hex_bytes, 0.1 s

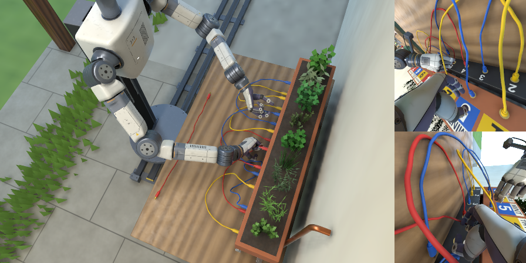R 144 1379 529, 70 69 -20, 29 -1 96, 12, tips 17 28 107, 17 66 108, 6 44 74, -10 40 66, -21 39 59. L 196 1253 692, 95 16 -28, 32 -55 77, 27, tips 15 -26 124, 24 -68 125, 6 -68 125, -10 -40 66, -21 -39 59. Base. Camera 1422, -9 90 42, 99 10 0

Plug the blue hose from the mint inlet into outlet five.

8208087E78167FF814E14800800800800800800800800800800800800800800800800800800800800800B8A800800800800800800800800800800800800800800800800800800
